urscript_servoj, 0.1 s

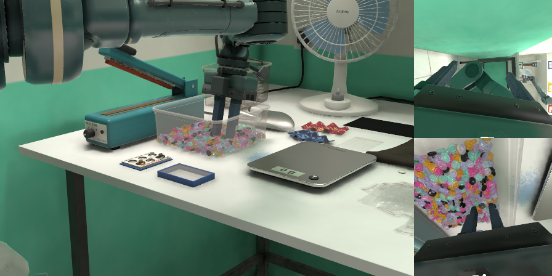R joints 67 87 -79 76 -79 86 47, 346 -580 789, -10 18 -98, -86 -50 -1, 26. L joints -10 46 -102 46 64 95 58, 78 343 513, 80 -57 -18, -8 -41 91, 110. Torso joints 285. Base. Camera -788 -144 1125, 91 -32 -28, -33 -94 0
servoj([1.1775, 1.5262, -1.3766, 1.3259, -1.3815, 1.5091, 0.8185]) # right
rq_move(195) # right
servoj([-0.1742, 0.8031, -1.7875, 0.8015, 1.1112, 1.6652, 1.0040]) # left
rq_move(0) # left
set_torso([0.285])
set_base([0.000, 0.000, 0.0000])

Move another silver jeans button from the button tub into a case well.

servoj([1.1804, 1.5271, -1.3733, 1.3244, -1.3828, 1.5150, 0.8175]) # right
set_base([0.000, 0.000, 0.0001])
